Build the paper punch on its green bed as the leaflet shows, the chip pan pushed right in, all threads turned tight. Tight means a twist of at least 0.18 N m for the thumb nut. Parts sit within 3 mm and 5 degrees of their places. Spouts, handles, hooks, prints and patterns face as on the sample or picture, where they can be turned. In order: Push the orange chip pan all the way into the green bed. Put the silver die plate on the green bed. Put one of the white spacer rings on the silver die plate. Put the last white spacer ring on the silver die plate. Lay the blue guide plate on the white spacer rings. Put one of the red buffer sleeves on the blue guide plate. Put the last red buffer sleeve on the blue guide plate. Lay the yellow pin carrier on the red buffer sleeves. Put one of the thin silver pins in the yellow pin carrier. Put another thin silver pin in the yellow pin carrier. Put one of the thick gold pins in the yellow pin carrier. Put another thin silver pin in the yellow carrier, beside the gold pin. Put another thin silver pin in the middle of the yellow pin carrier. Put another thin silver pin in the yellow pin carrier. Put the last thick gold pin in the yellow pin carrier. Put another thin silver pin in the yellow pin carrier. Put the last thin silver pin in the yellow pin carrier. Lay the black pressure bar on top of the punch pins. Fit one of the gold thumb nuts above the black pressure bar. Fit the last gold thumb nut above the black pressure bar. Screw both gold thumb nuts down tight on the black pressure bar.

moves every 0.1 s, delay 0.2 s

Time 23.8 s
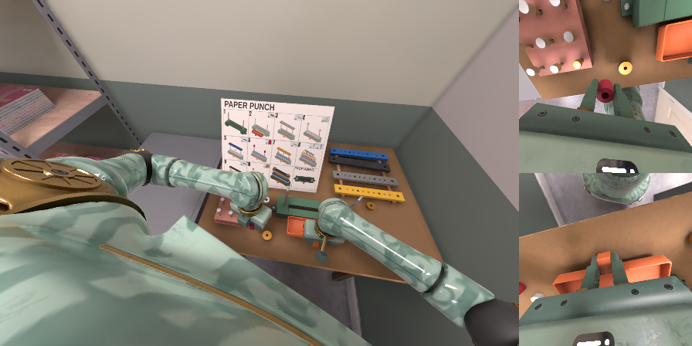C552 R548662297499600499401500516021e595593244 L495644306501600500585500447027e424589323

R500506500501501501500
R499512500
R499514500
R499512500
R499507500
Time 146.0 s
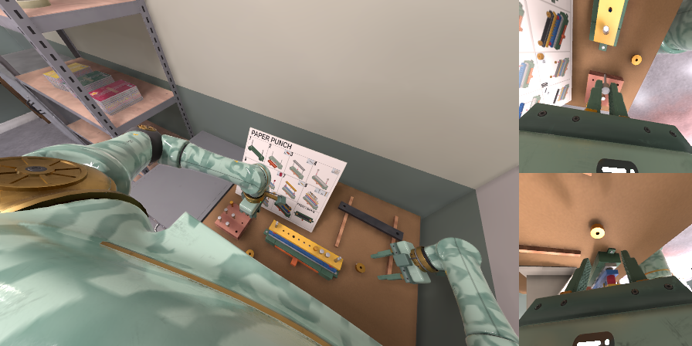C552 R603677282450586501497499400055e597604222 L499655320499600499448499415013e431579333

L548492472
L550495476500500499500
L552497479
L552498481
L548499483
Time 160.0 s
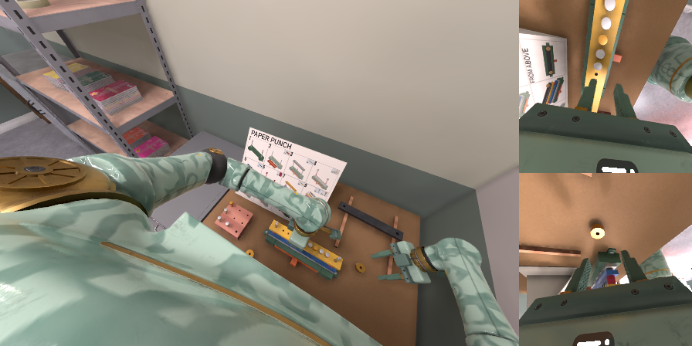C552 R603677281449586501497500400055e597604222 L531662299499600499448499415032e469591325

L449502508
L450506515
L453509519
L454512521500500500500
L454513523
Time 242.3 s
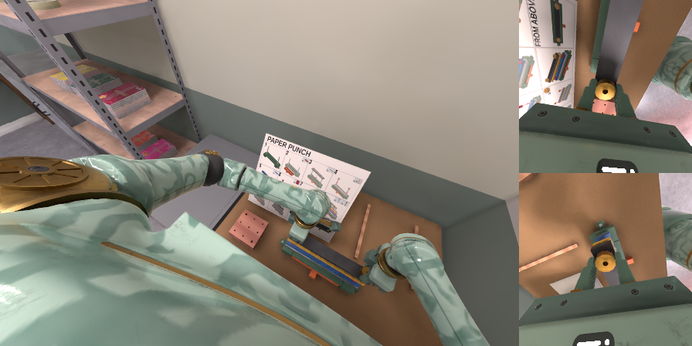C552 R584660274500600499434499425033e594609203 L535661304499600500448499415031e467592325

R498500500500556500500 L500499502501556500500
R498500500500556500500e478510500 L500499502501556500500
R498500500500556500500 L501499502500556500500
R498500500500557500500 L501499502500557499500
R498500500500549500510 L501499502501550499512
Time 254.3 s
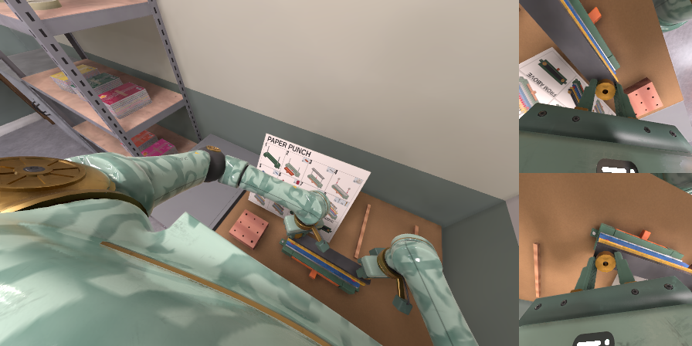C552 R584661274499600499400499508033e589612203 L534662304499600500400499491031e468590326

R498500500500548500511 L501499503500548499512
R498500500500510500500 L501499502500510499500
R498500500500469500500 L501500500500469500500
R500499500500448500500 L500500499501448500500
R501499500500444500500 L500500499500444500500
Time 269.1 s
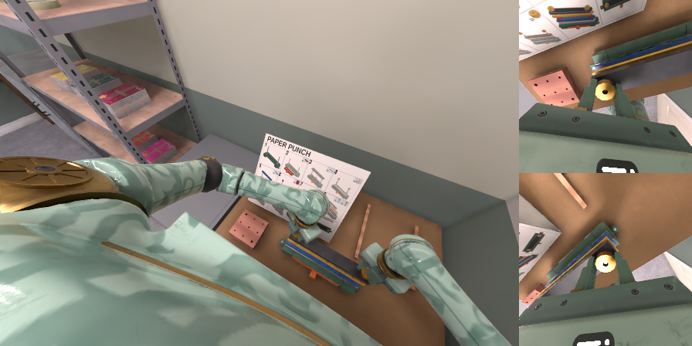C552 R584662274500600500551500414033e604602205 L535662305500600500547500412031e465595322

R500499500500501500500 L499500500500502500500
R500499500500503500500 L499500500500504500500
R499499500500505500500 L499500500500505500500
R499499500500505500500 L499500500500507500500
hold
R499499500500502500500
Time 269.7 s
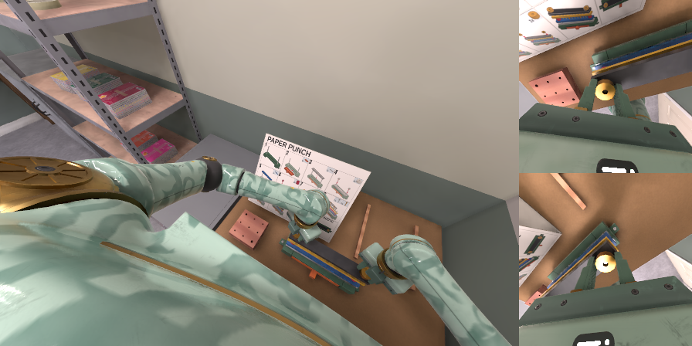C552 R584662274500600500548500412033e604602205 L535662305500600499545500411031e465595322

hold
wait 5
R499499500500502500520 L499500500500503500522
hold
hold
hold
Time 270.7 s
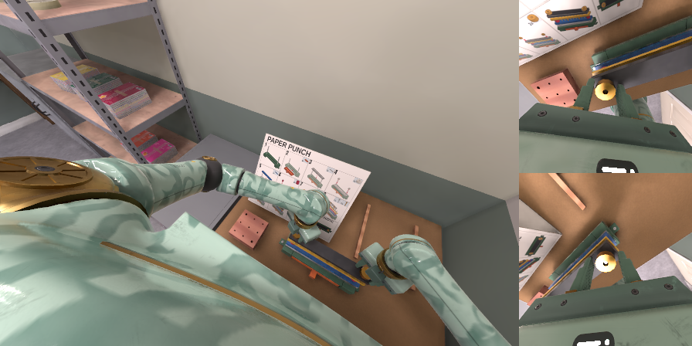C552 R584661274499600500547500412053e604602205 L535662305500600499542500409052e465595322

R500500500
hold
hold
L500499500
hold
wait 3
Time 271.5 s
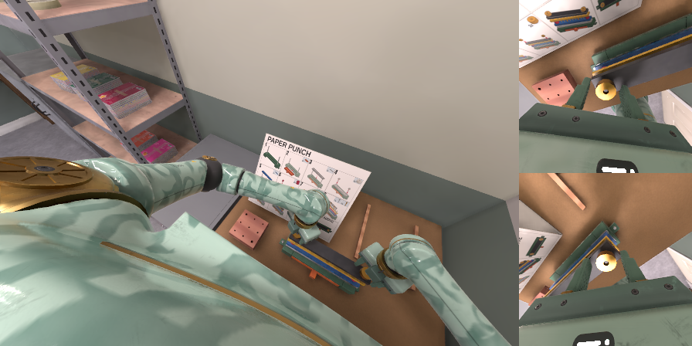C552 R584661274500600500546500411053e604602205 L535662305500600499541500409053e465595322

R502489500 L498491500500501500500
R505479502 L495481501500503500500
R513474508 L488473503
R521475513 L478470505
R521481513 L472473507
R516488510 L470479507
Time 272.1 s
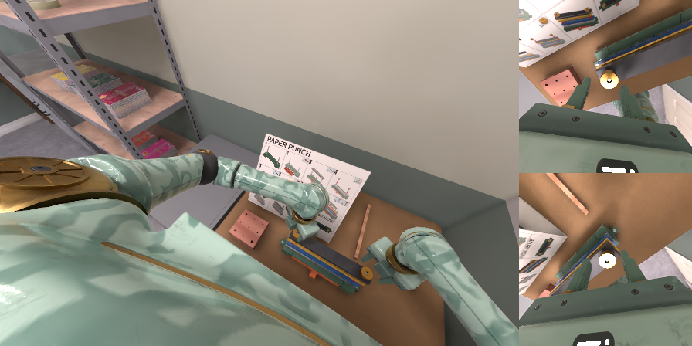C552 R586654276500600500546500411053e607600206 L532655305500600500538500408053e463592326

R508495505 L476485505
L483489504
L491494502
hold
hold
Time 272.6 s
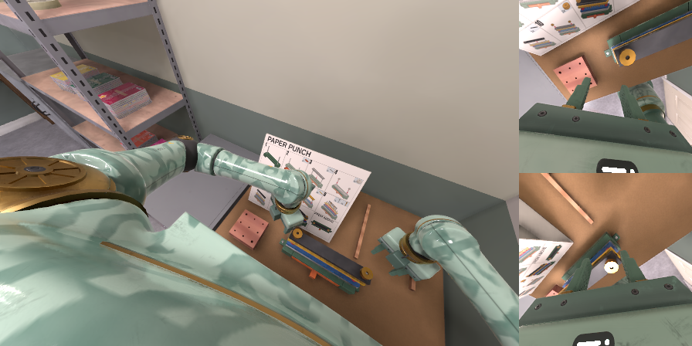C552 R593649280500600500546500411053e610596210 L519645308500600499538499408053e451586332

hold
R500499500
hold
hold
hold
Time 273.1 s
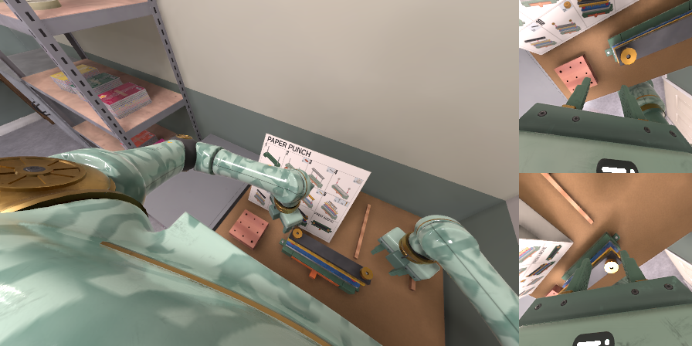C552 R593649280500600500546500411053e610596210 L519644308500600499538499408053e451585332

hold
hold
hold
hold
hold
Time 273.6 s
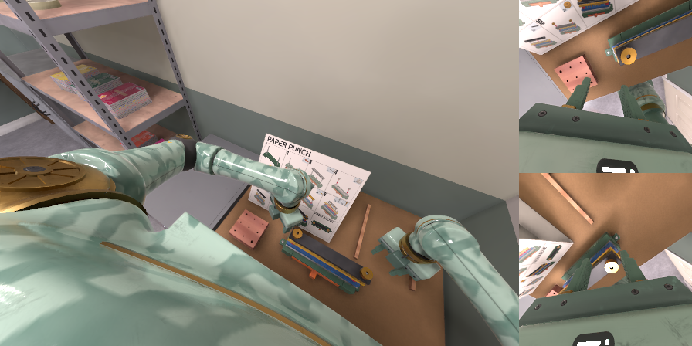C552 R593649280500600500546500411053e610596210 L519644308500600499538499408053e451585332

done
